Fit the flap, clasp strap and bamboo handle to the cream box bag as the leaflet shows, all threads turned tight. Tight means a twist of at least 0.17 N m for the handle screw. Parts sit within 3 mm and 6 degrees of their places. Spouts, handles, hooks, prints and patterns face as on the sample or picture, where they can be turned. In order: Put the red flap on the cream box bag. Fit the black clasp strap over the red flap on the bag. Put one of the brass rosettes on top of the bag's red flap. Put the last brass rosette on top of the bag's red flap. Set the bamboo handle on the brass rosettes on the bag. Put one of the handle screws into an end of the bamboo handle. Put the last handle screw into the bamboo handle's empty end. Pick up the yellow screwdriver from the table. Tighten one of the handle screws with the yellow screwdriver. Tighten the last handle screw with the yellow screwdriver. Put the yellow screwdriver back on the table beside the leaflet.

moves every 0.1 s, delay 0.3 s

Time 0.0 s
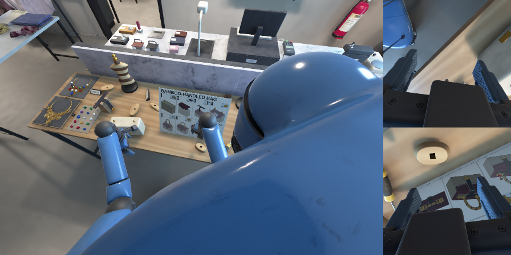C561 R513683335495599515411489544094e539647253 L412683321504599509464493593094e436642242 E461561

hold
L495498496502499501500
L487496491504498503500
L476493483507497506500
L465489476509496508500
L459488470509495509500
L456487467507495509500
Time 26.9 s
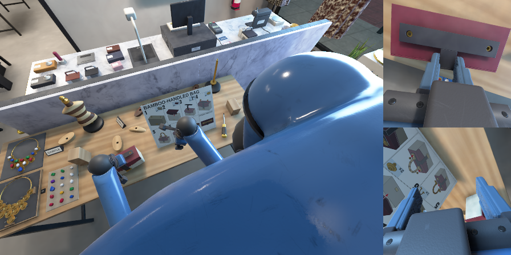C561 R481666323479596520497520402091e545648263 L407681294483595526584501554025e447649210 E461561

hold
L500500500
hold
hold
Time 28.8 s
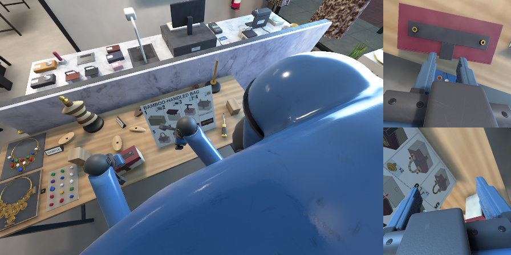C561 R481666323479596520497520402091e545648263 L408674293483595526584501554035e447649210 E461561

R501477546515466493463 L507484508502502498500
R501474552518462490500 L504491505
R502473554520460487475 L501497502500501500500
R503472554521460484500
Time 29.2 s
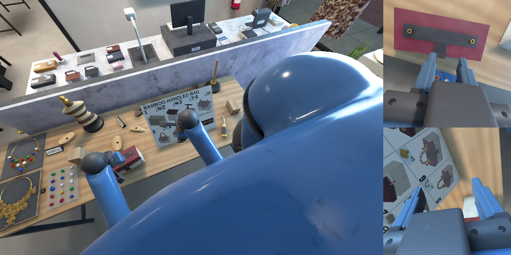C561 R481660335476594525527531409064e536649270 L410668296487595529586496551035e445649214 E461561

R503470554522461483496 L500500500
R503469554520462482500
R503470554518463480500
R501473554516464480500
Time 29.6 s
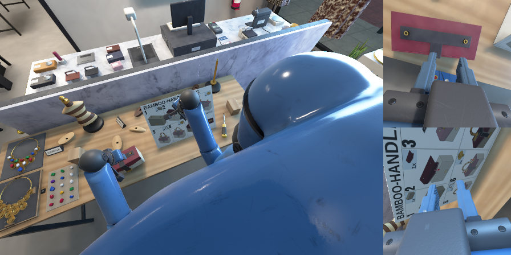C561 R482648358476589538578541453030e526648286 L411666296488595530586496550035e445649214 E461561

R499476555513464480500
R497481556509462481500
R494486556506461483500
R493491556503460487500
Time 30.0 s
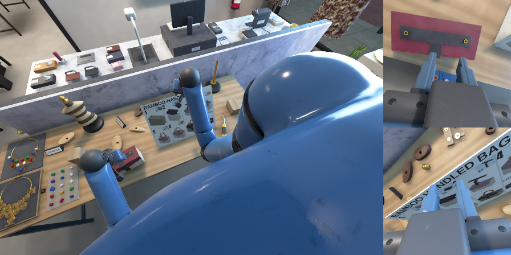C561 R483635386477585547597515519030e518642307 L411666297488595530586496550035e445649214 E461561

R492495554500459491500
R492498550498461495500
R492499544497465499500
R493499533497472502500
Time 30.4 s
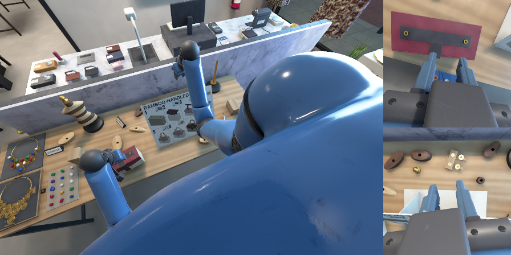C561 R481631407471588537575497566030e516628330 L411666297488595530586496550035e445649214 E461561

R494499523498480503500
R496500511499489502500
R499500503500496501500
hold
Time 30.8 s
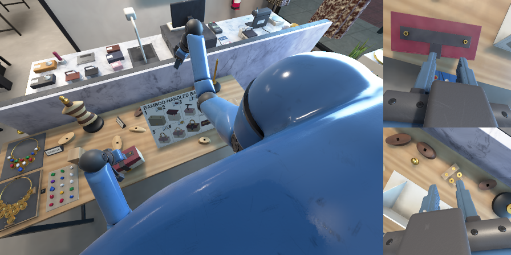C561 R478630425459590516535499594030e517611346 L411666296488595530586496550035e445649214 E461561

hold
R499500499
hold
hold
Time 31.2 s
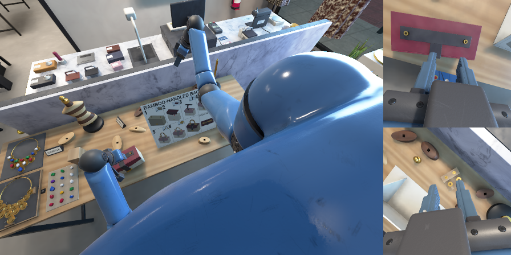C561 R477630427457589513529500596030e518610348 L411666297488595530586496550035e445649214 E461561

R499500499
hold
hold
hold
